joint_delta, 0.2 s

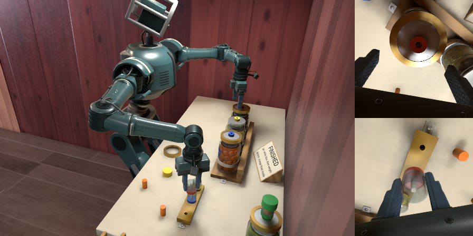R joints 80 83 -91 100 -93 80 74, 398 -462 123, 1 0 -100, -83 -56 -1, 35. L joints 89 34 -83 100 91 -96 -93, 458 123 219, 0 0 -100, 37 -93 0, 102. Torso joints 398. Base. Camera 595 -1185 791, -29 83 -47, 94 34 2

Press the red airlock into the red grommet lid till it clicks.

R569469477553512546581491 L500507503569508498663500 T499
